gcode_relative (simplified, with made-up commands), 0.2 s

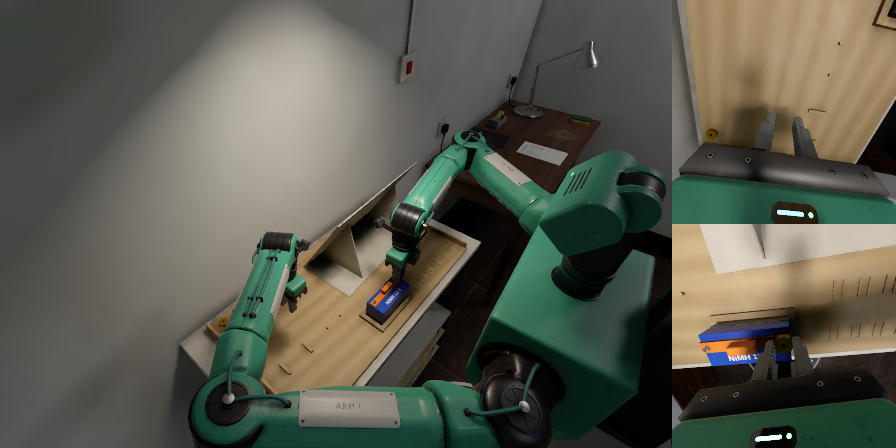R 416 -72 106, 0 0 -100, 3 -100 0, 24. L 587 211 125, 1 0 -100, -100 5 -1, 25. Camera 137 567 882, 47 -59 -65, -79 -62 -1

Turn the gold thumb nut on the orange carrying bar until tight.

T1 G91 G1 X-0.2 Y0.3 Z-0.1 A0.5 B0.0 C-23.3 S14.4
T2 G91 G1 X0.0 Y-0.1 Z0.0
